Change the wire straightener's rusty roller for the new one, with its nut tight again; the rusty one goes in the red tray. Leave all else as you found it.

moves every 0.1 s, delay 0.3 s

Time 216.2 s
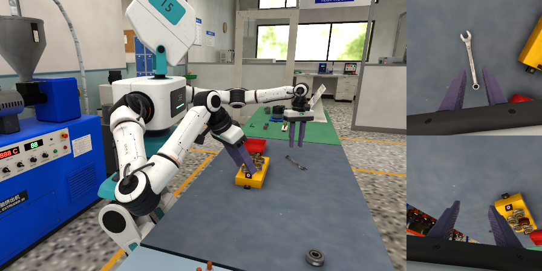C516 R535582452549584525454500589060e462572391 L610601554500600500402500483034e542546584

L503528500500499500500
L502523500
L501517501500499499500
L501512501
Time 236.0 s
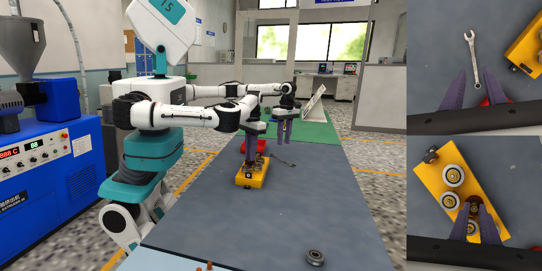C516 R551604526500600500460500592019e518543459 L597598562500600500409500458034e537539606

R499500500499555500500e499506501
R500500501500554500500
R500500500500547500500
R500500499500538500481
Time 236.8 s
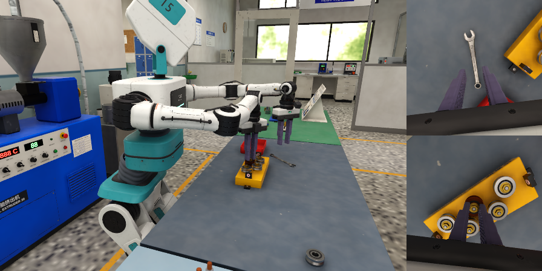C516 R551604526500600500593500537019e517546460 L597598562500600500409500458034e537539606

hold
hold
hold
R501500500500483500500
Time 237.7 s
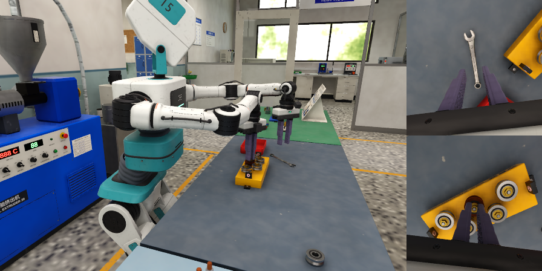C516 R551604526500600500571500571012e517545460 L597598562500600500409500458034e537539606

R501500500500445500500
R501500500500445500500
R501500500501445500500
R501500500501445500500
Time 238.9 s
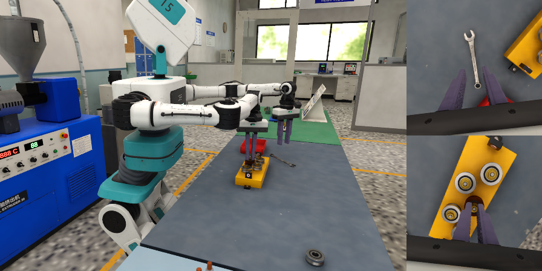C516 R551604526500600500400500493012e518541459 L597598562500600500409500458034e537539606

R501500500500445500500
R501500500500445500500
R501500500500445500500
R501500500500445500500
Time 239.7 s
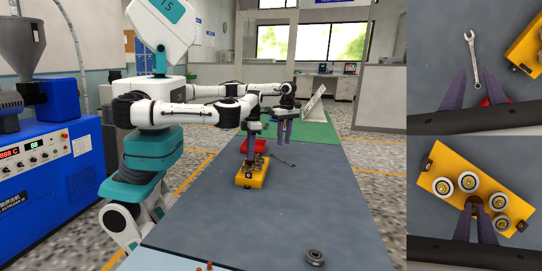C516 R551604526500600500529500404012e518540459 L597598562500600500409500458034e537539606

R501500500501478500507
R501500500500493499500
hold
R500500500500503500500
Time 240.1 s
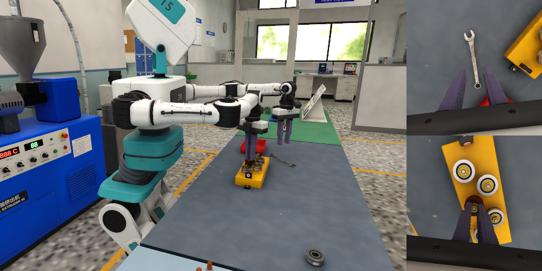C516 R551604526499600500576501435012e518539459 L597598562500600500409500458034e537539606

R499500500500516500500
R499500501500532500500
R500500501500544500500
R500500500500551500500
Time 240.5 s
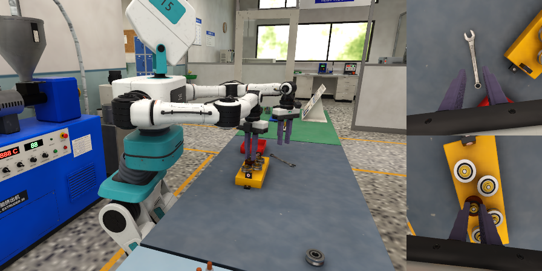C516 R551604526500600500570500428019e518539459 L597598562500600500409500458034e537539606

R500500500500554500500
R500500500500555500500
R500500500500555500500e499505498
R500500500500555500500
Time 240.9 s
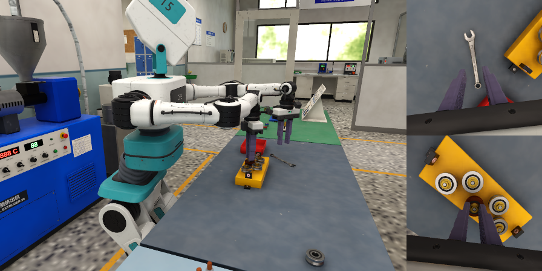C516 R551604526500600500502500400019e518539459 L597598562500600500409500458034e537539606

R500500500500555500500 L500500500
R500500500500554500500
R500500500500554500500
R500500500500555500500
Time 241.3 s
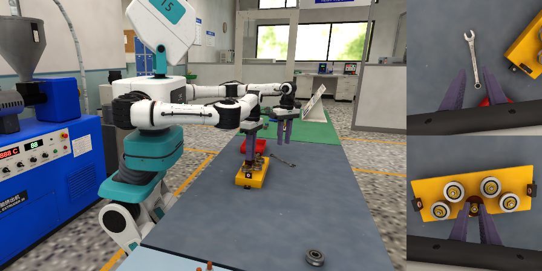C516 R551604526500600500434500425019e518540459 L597598562500600500409500458034e537539606

R500500500500555499500
R500500500500555499500
R500500500500555500500
R500500500500554500500
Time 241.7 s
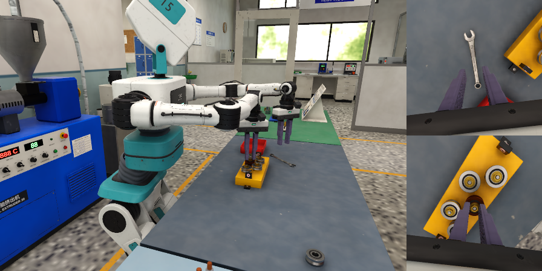C516 R551604526500600500401500510019e518541459 L597598562500600500409500458034e537539606

R500500500500554500500e499506498
R500500500500555500500
R500500500500555500500
R500500500500554499500
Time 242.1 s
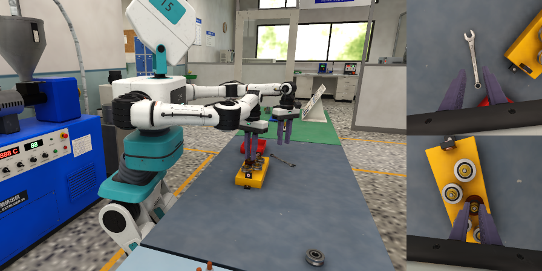C516 R551603526500600500441500581019e518542459 L597598562500600500409500458034e537539606

R500501499500554500500
R500500500500555500500
R500500500500555500500
R499500501500553500500
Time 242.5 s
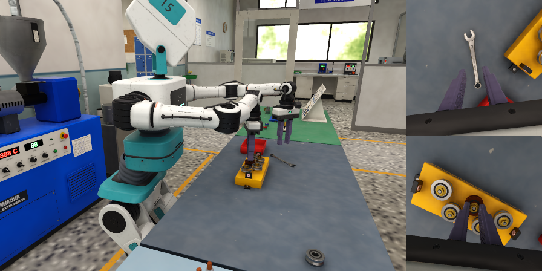C516 R551604526500600500511500599019e518543459 L597598562500600500409500458034e537539606

R500500500500548500500
R500500500500539500481e500504502
R500500500500522500500
hold
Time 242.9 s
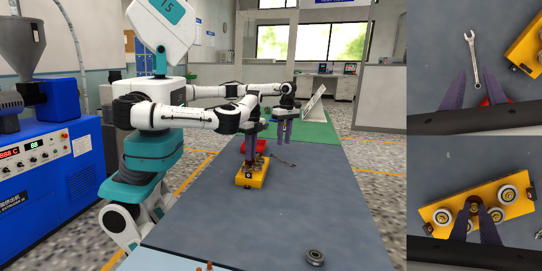C516 R551604526500600500585500552019e518544459 L597598562500600500409500458034e537539606

hold
hold
R501500500500500500500
hold
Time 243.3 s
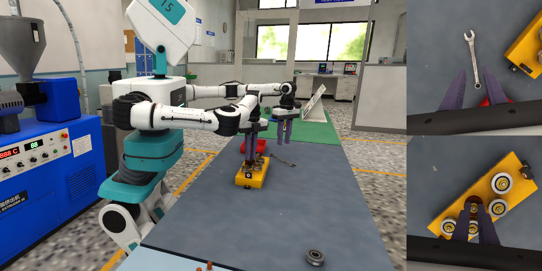C516 R551604526500600500594500535012e517545459 L597598562500600500409500458034e537539606

hold
R501500500500484500500
R501500500500466500500
R501500500500455500500
R501500500500448500500
R501500500500445500500
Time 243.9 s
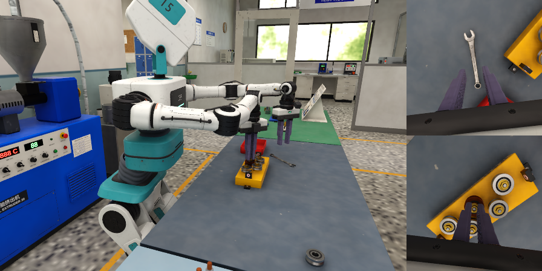C516 R551604526500600500590500544012e517545459 L597598562500600500409500458034e537539606

R501500500500445500500
R501500500500445500500
R501500500500445500500
R501500500500445500500
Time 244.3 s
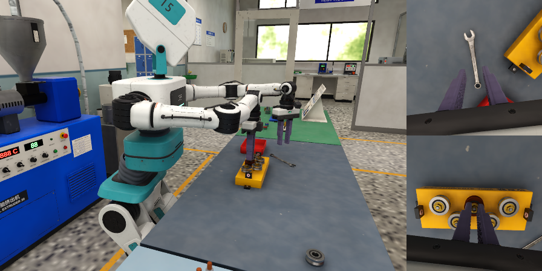C516 R551604526500600500525500597012e518543459 L597598562500600500409500458034e537539606

R501500501501445500500
R501500501501445500500
R501500501501445500500
R501500501501445500500
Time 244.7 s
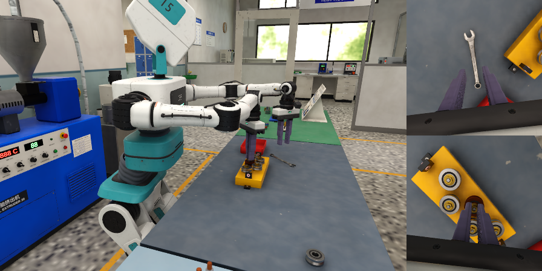C516 R551604526500600499454500589012e518542459 L597598562500600500409500458034e537539606

R501500501501445500500
R501500501501445500500
R501500501500445500500e499502499
R501500501500444500500
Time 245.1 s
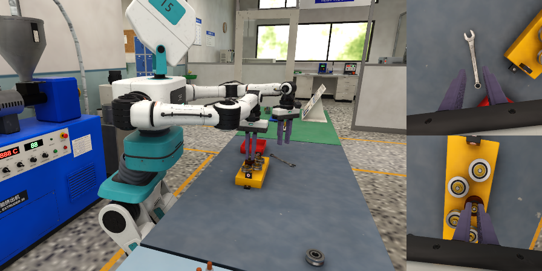C516 R551603526500600500401500514012e518540459 L597598562500600500409500458034e537539606

R501500501501444500500
R500500501501445500500
R500500501500445500500
R500500501500445500500
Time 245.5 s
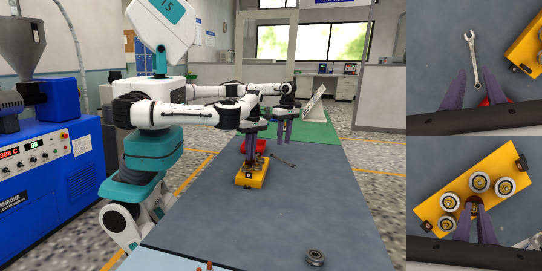C516 R551603526500600500424500435012e518540459 L597598562500600500409500458034e537539606

R500500501500445500500
R500500500500445500500
R500500500500447500500
R500500500500453500500
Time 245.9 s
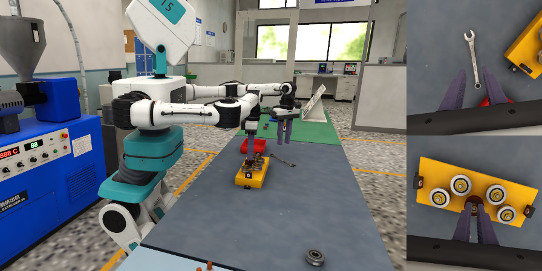C516 R551603526500600500498500400012e518539459 L597598562500600500409500458034e537539606

R500500500500461500510
R500500500500478500507
R500500500500493500500
hold
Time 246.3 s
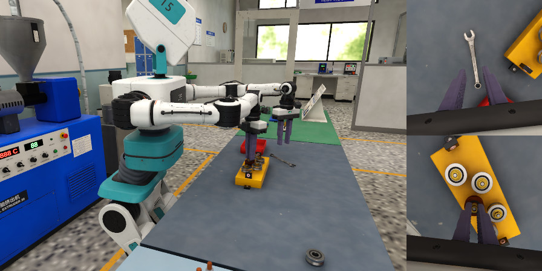C516 R551603526500600500562500422012e518539459 L597598562500600500409500458034e537539606

R500500500500503500500
R500500500500517500500
R500500500500532500500
R500500500500544500500
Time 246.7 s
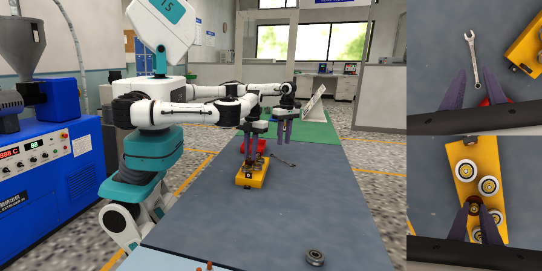C516 R551603526500600500577500436022e518539459 L597598562500600500409500458034e537539606

R500500500500551500500e500503500
R500500500500554500500
R500500500500555500500
R500499500500555500500
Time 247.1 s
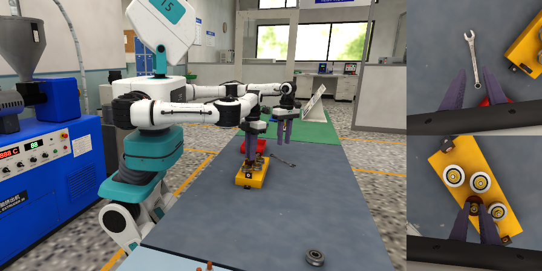C516 R551603526500600500532500405019e518539459 L597598562500600500409500458034e537539606

R500500500500555500500
R500500500500554500500
R500500500500554500500e500505501
R500500500500555500500
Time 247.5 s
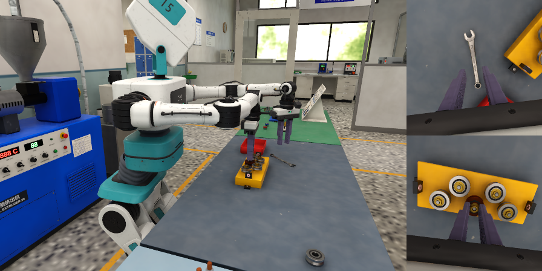C516 R551603526500600500460500408019e518539459 L597598562500600500409500458034e537540606

R500501500500555500500
R500500500500555500500
R500500500500555499500
R500500500500554499500
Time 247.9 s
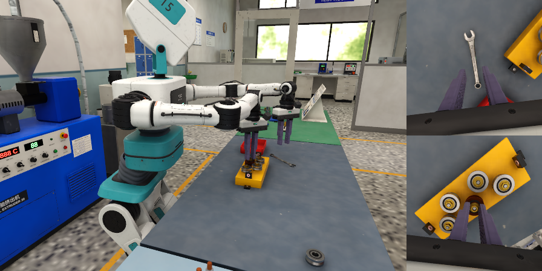C516 R551603526500600500402500479019e518541459 L597598562500600500409500458034e537539606

R500500500500554500500
R500500500500555500500
R500500500500555500500
R500500500500554500500
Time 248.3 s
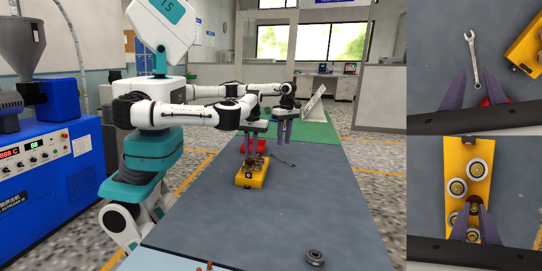C516 R551603526500600500419500559019e518541459 L597598562500600500409500458034e537539606

R500500500500554500500e500506502
R500500500500555500500
R500500500500555500500
R500500500500555500500
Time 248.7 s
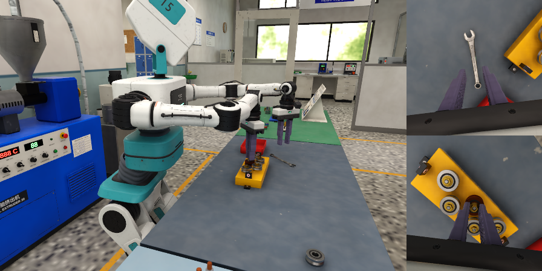C516 R551603526500600500480500598019e518542459 L597598562500600500409500458034e537539606

R500500500500553500500
R500500500500547500500
R500500500499539500481
R500500500499522500500
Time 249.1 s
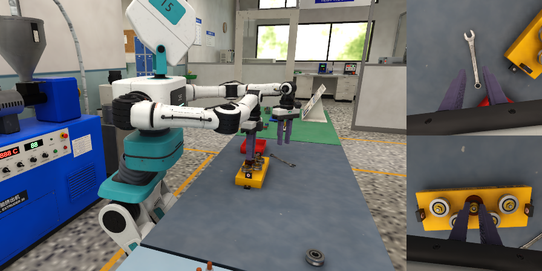C516 R551603526500600500568500573019e518544459 L597598562500600500409500458034e537539606

R500500500500507500500
hold
hold
hold
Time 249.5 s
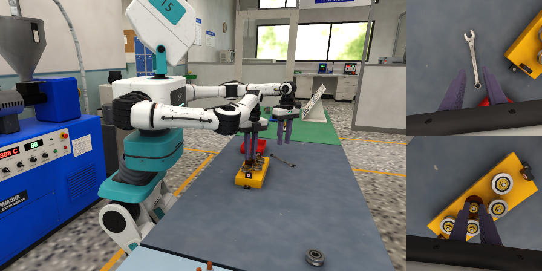C516 R551603526500600500594500535019e517545460 L597598562500600500409500458034e537539606

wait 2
R501500500500484500500
R501500500500466500500
R501500500500455500500
R501500500500448500500
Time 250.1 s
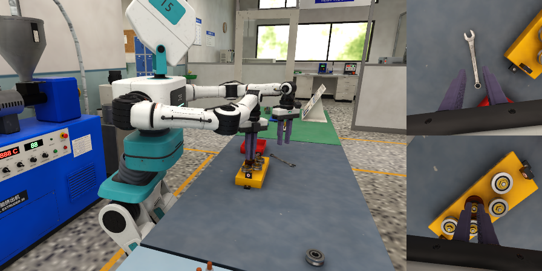C516 R551603526500600500590500543012e517544460 L597598562500600500409500458034e537539606

R501500500500445500500
R501500500500445500500
R501500500500445500500
R501500500501444500500
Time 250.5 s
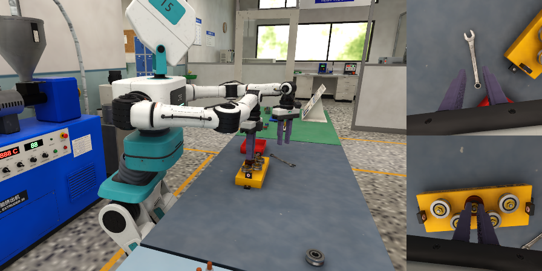C516 R551603526500600500536500593012e518543459 L597598562500600500409500458034e537539606

R501500500501444500500
R501500501500445500500
R501500501500445500500
R501500501500445500500
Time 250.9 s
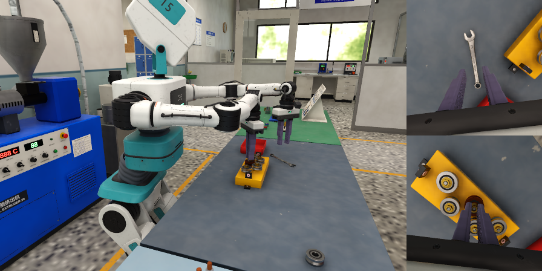C516 R551603526500600500454500589012e518541459 L597598562500600500409500458034e537539606

R501500501501444500500e500503500
R501500501501444500500
R501500501501445500500
R501500501500445500500
